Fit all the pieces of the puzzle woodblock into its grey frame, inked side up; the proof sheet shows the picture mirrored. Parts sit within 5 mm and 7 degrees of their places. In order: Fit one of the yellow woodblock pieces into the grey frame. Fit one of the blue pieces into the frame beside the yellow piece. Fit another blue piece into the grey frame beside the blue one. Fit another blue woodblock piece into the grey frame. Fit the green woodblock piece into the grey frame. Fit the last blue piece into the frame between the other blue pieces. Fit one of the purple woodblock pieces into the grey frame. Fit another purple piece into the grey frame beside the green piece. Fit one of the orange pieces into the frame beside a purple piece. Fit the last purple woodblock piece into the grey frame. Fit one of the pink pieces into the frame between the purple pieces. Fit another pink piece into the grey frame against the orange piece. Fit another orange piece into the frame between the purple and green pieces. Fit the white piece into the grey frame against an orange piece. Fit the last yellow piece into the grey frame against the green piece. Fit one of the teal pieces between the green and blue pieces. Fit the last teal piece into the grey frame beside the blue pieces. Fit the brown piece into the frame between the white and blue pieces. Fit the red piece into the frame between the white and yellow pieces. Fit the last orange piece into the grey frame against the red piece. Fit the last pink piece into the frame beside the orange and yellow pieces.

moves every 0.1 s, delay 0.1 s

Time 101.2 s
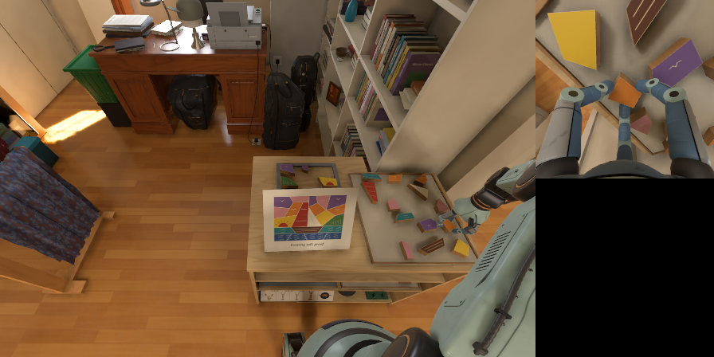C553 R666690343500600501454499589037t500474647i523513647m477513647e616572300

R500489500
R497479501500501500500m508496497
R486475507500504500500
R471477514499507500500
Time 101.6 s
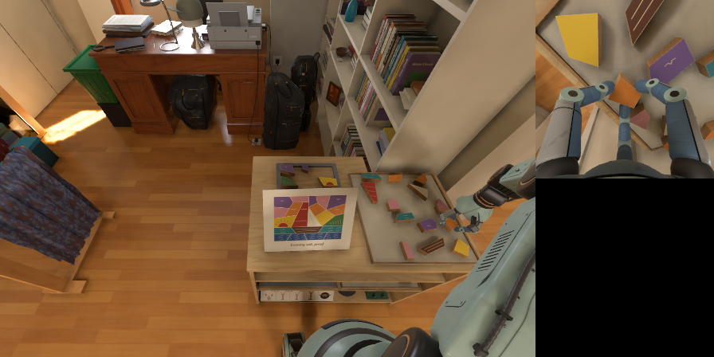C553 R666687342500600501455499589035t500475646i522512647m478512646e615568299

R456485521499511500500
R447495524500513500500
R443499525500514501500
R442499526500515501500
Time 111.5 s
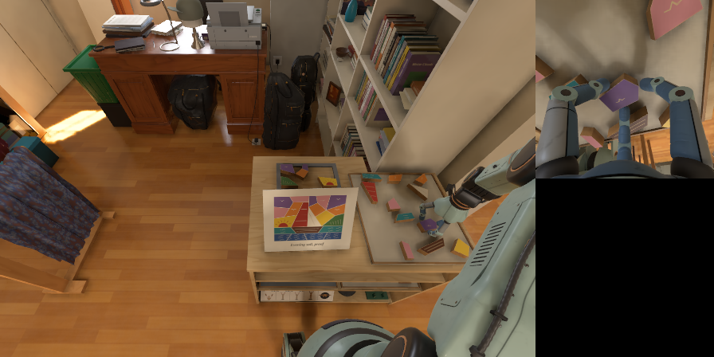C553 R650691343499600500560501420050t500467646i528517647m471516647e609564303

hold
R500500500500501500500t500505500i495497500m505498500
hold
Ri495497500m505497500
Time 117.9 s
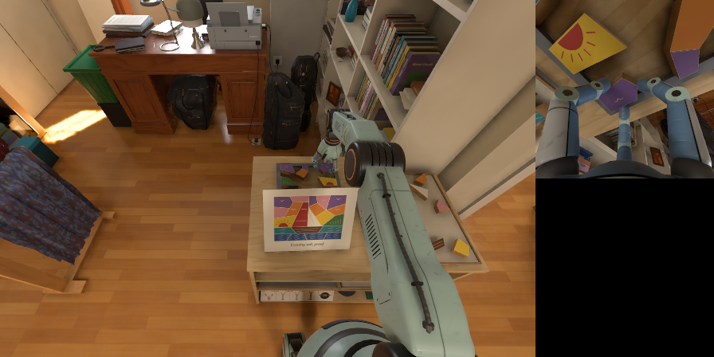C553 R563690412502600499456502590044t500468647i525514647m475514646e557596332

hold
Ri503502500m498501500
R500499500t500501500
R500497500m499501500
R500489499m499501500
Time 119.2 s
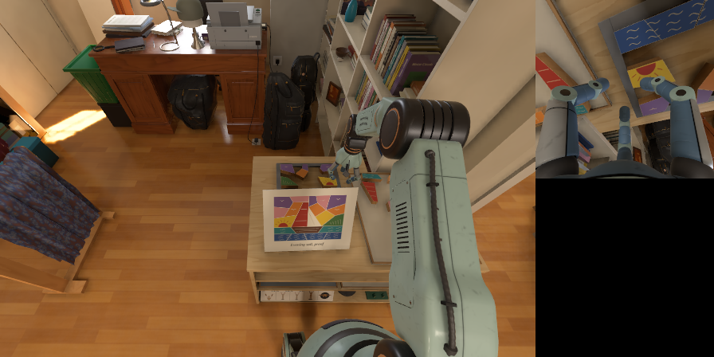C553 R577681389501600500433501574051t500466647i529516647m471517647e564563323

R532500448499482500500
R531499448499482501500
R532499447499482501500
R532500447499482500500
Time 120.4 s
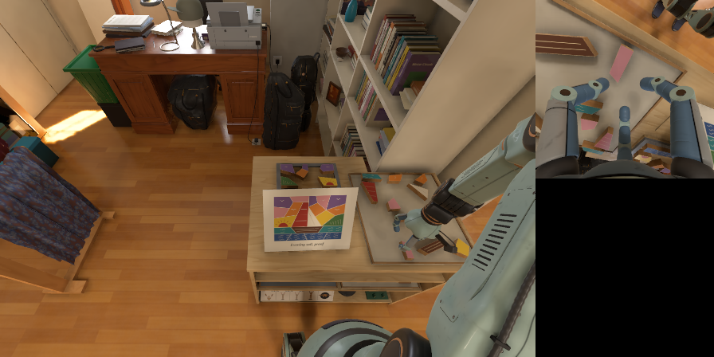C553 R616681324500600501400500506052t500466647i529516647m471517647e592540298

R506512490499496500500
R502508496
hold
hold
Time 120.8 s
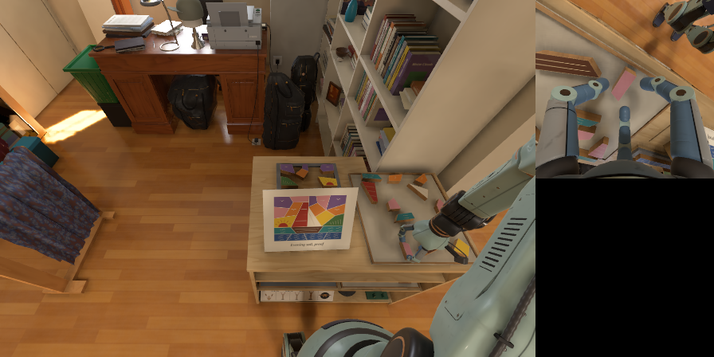C553 R619685319499600501400500499052t500466647i529516647m471517647e596542296

hold
R500503501t500505500i495498500m504498500
R499505501
R499506501t500505500m504498500
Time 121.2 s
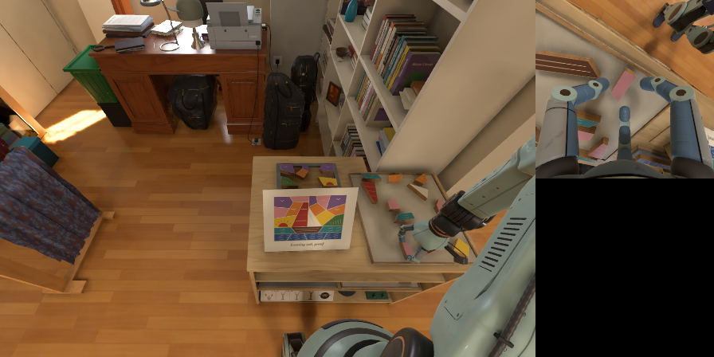C553 R619685319500600500400500499050t500467646i529516647m471516647e596542297

R499506501500501500500t500502500i499499500m501499500
R500508500t500504499i495497498m505497498
R500510500t500502500i498499500m502499500
R500509500t500503499i496498499m504498499
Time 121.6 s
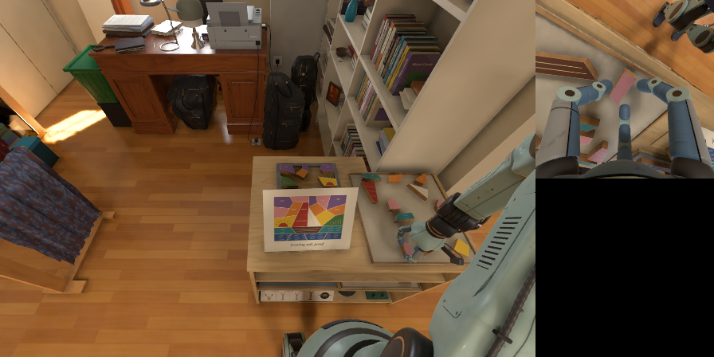C553 R619688319500600500400500500041t500472646i525514646m475514646e597544298

R500507500t500500501i500500501m500500501
R500504500t500502499i497498499m503498499
Rt500499501i501500501m499501501
hold
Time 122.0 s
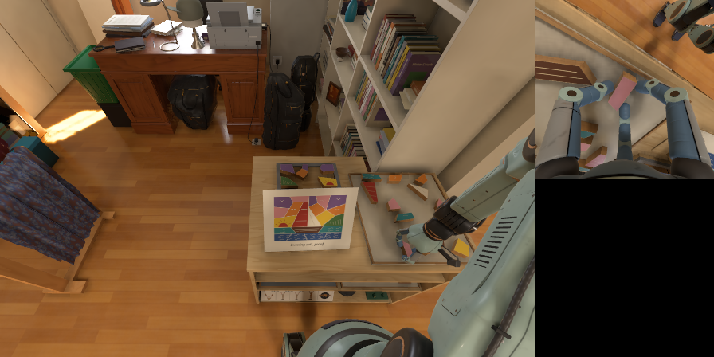C553 R619691319499600500400499500036t500474646i522513646m478513646e598547300

Rt500499501i502501501m499501501
Rt500505500i496498500m504498500
hold
Rt500506500i495497500m504497500
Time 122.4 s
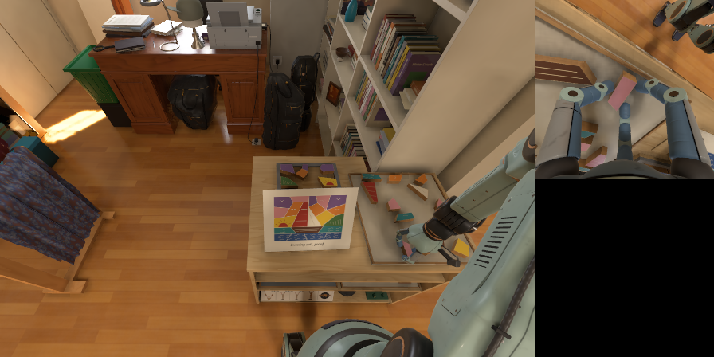C553 R619691319500600500400500500033t500476647i521512647m479513647e598547300

Rt500500499i499500500m504497500
Rm504497500
Rt500500499i501500499m505496499
Rt500503499i498498499m501498499
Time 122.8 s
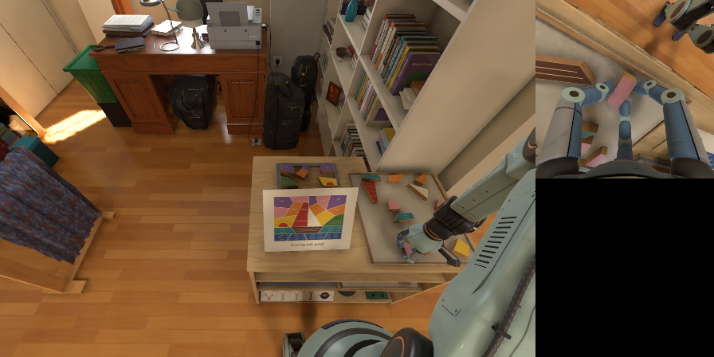C553 R619691319500600500400500500029t500476646i519512647m483511647e598547300

Rt500507498i493495497m504497497
R500498500t500509497i491494496m506496496
R500490500m506495497
R499481502i496495498
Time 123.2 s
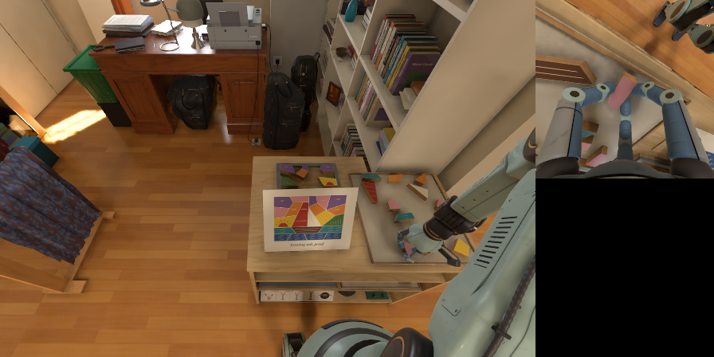C553 R619690319500600500400500500023t500477646i514510645m486510645e598547300

R495476511500501500500i500495500m502494499
R489475522500502500500t500507498m501494499
R482483536500505500500
R475493547500508500500
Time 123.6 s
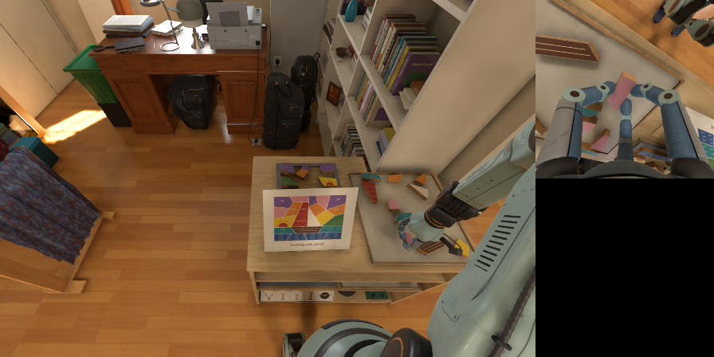C553 R615680326500600501400500503022t500477647i513510645m487510645e592540298

R471500551499510500500t500508497i500495499m499494499
R470501552500512500500
R469501551500514501500
R468500550500516501500i496496498m504496498
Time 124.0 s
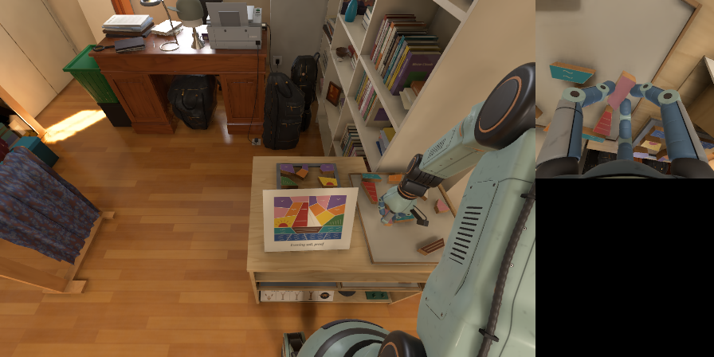C553 R603680348500600500402500519022t500476647i513509645m487509645e582543306

R467500550500519500500
R466500550500521500500
R465501549500523500500
R465501548500525500500
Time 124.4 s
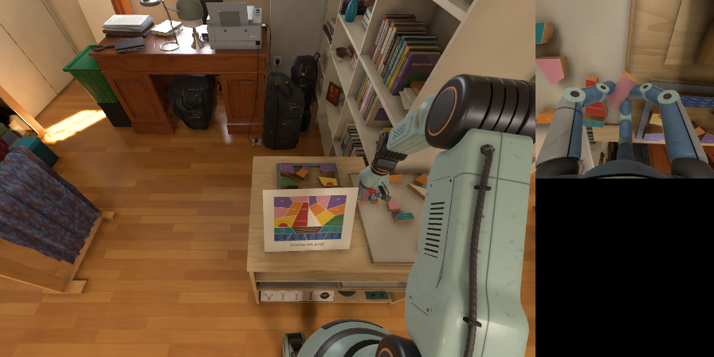C553 R588679370500600499412500547021t500476647i512509645m487509645e573551315

R463501548500528500500
R462501547500530500500
R461501546500531499500
R461500545500532499500
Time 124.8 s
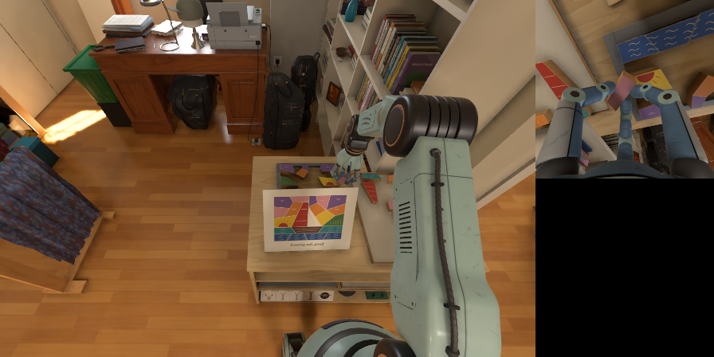C553 R572680391499600498439501579021t500476647i512509645m487509645e564563323

R464500541500532500500
R467501536501531500500
R472501531501527499500
R477502525500522499500
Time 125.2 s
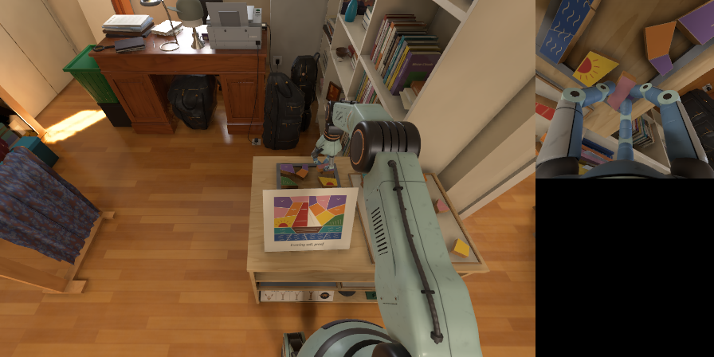C553 R557680408499600497481502598021t500476647i512509645m487509645e555580330

R484506517500515500500
R491509509501509500500
R496506504
R499502502
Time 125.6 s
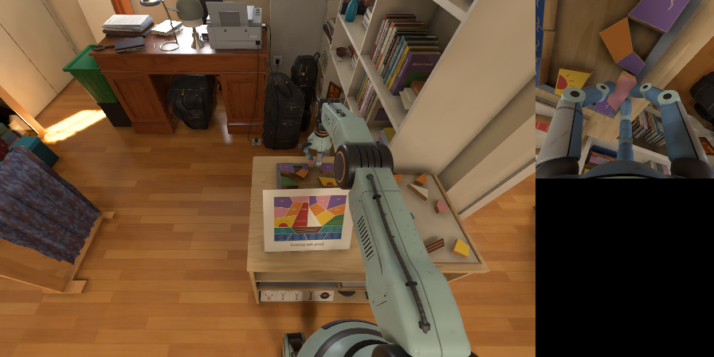C553 R550682414500600497502503600021t500476647i512509645m487509645e551597332

hold
hold
hold
hold
R500502501
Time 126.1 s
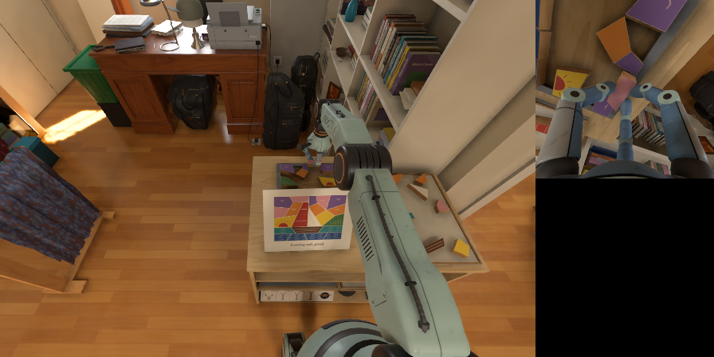C553 R551682414499600498502502600021t500476647i512509645m487509645e551598332

R501504502499499501500
R501505501
R501506500
R500505500
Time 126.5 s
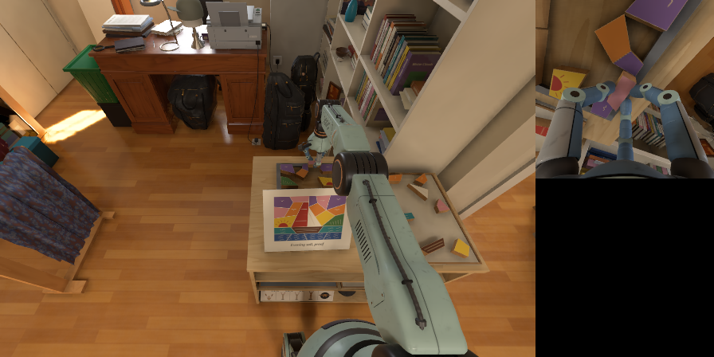C553 R551684415498600497501503600021t500476647i512509645m487509645e551604332

R500506500
R500505500501500500500
R500506500
R500505500
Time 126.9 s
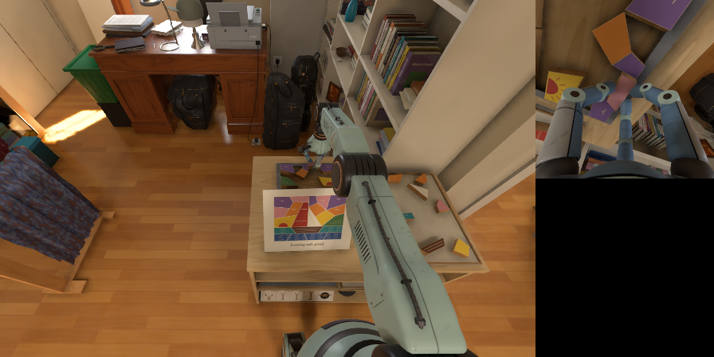C553 R551686415499600497501503600021t500476647i512509645m487509645e551605332

R500506500
R500505500501500500500
R500505500
hold
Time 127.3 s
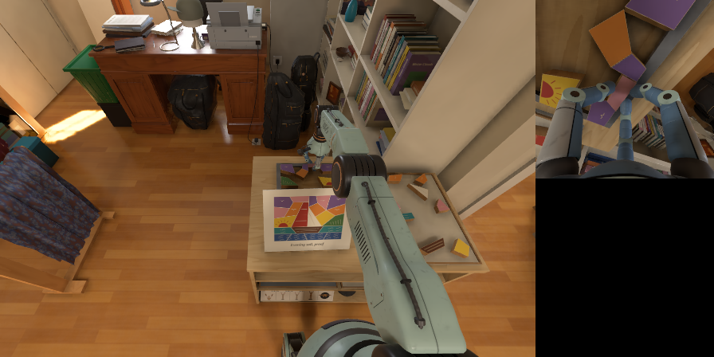C553 R551689415499600498501502600021t500476647i512509645m487509645e551606332

R500502501
R500501501
R500502500
R500501500
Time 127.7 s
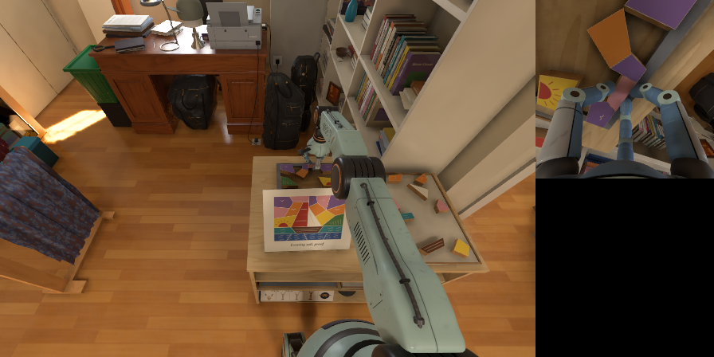C553 R551689415499600498501502600021t500476647i512509645m488509645e551607331

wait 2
Rt500505499i499497499m502497499
Rt500501500i500499500m500499500
Rt500498500i501501500m499501500
Rt500497500i503502500m497502500
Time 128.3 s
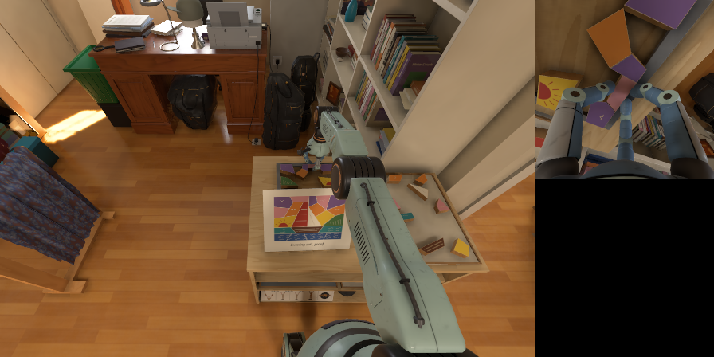C553 R551690415499600498501502600022t500476647i512510645m487510645e551607331

Rt500494499i508504500m492504500
Ri511504501m489504501
Rt500499499i509503501m491503501
Ri505501501m495501501
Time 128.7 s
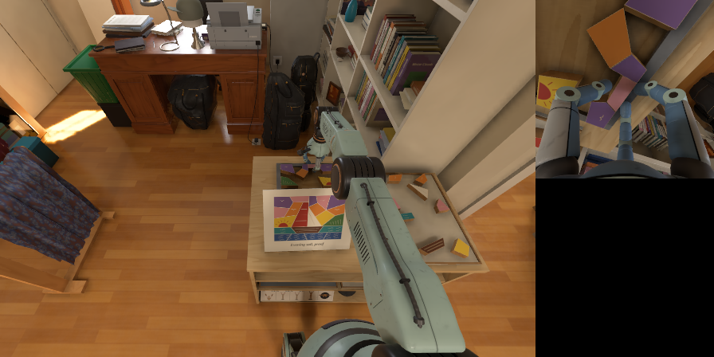C553 R551690415499600498501502600037t500470647i520513645m480513646e551607331

Rt500502500i502500501
R500499500
R500495500
R500486500
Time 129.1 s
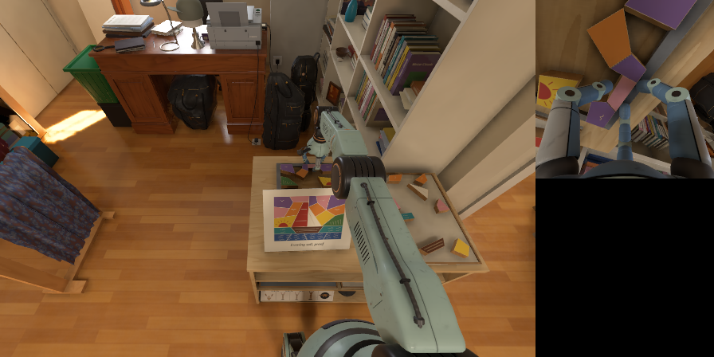C553 R551689415499600498501502600039t500472646i524514647m477514646e551607331

R506480498500503500500m499500500
R521481491500510500500
R536486484500518500500
R548492479500525499500
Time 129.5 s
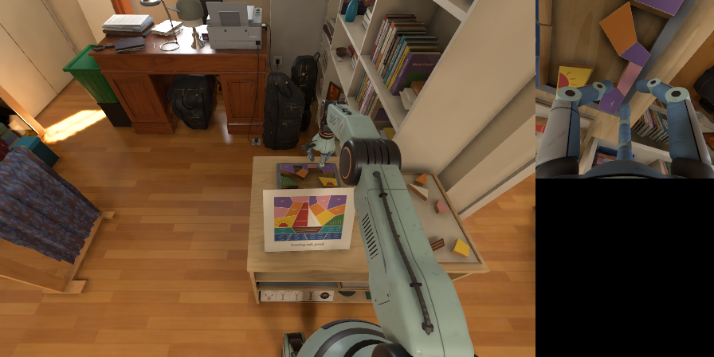C553 R557682412498600499511501599040t500472646i524514647m476514646e554594331

R556497476499529499500
R559500475499530500500
R559500474500530499500
R558500474500529499500
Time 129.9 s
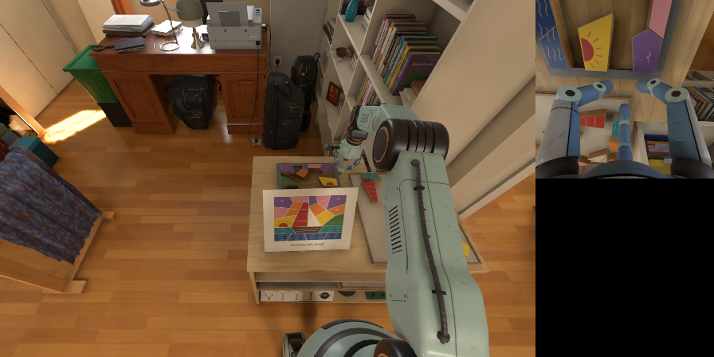C553 R581681402498600499552502585040t500472646i524514647m476514646e566579328

R558499475499530499500
R558500475499530499500
R559500475500530499500
R558500475500529499500
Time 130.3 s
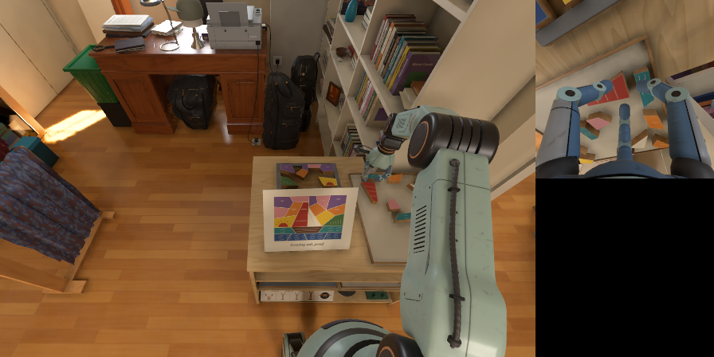C553 R607681390499600500584501554040t500472646i524514647m476514646e579573323

R558500475499529499500
R558501475499530500500
R557500475500529499500
R558500474500530499500
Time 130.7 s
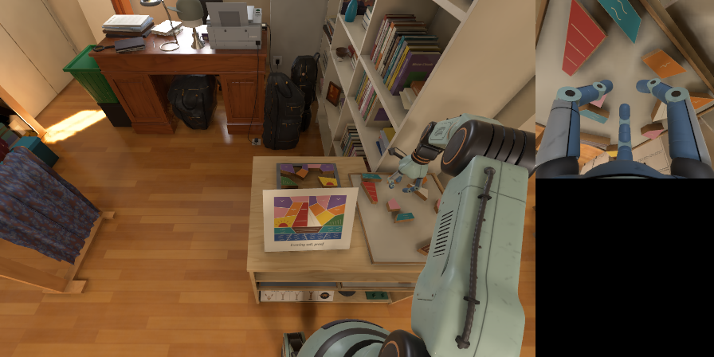C553 R633681379499600500599501511040t500472646i524514647m476514646e593573317

R556500476500529499500
R553501478500527499500
R547500480500524499500
R541501482500520500500
